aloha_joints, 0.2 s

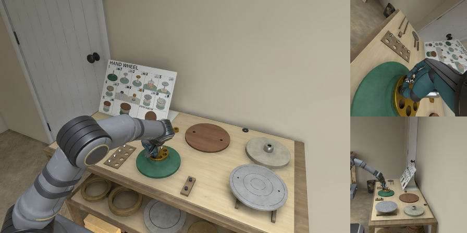R joints 47 32 33 97 27 47 -107, 518 -63 66, 16 -7 -99, 39 92 -1, 5, tips 14 26 91, 15 49 92, 6 37 55. Torso joints 450. Base. Camera -71 -422 701, 77 33 -55, 41 -91 2
[0.816, 0.566, 0.571, 1.687, 0.466, 0.826, -1.876, 0.06, 0.014, 0.026, 0.091, 0.015, 0.049, 0.092, 0.006, 0.037, 0.055, 0.450, 0.000, 0.000, 0.000]

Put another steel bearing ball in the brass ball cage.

[0.816, 0.565, 0.572, 1.687, 0.466, 0.826, -1.876, 0.06, 0.014, 0.026, 0.091, 0.015, 0.049, 0.092, 0.006, 0.037, 0.055, 0.450, 0.000, 0.000, 0.000]
